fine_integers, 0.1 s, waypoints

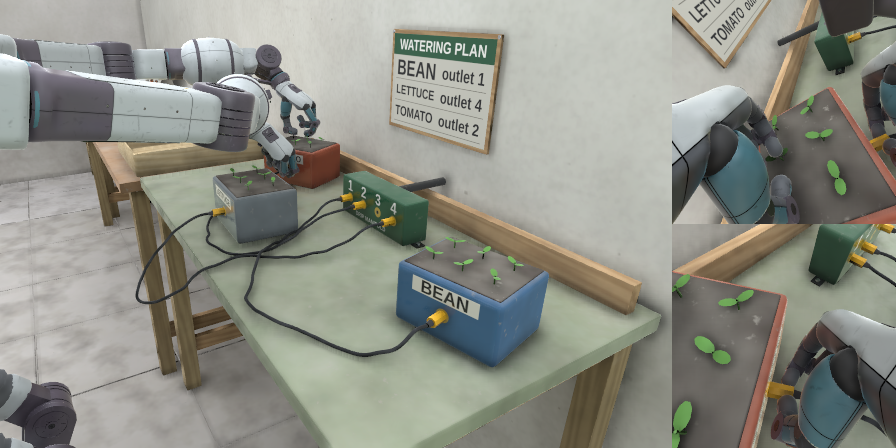R 799 339 861, 24 36 -90, 32 -91 -27, 2, tips 23 41 132, 27 71 136, 9 56 78. L 902 413 944, 5 -5 -100, -52 85 -7, 12, tips 22 -35 131, 26 -82 134, 9 -54 91. Base. Camera 226 -945 1306, 47 79 -40, 86 -51 0
79908,33863,86066,-27506,-4008,-4278,197,2270,4105,13250,2698,7119,13551,900,5566,7828,90168,41281,94433,-8489,29895,-969,1228,2230,-3545,13053,2590,-8210,13352,890,-5417,9078,0,0,0

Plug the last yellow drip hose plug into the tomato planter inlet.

80268,34221,85898,-27555,-4140,-4187,0,2269,4105,13150,2698,7019,13551,902,5611,7880,90532,41517,93833,-8462,29968,-974,1453,2393,-3312,13314,2533,-8347,13485,891,-5419,9091,-27,-31,3
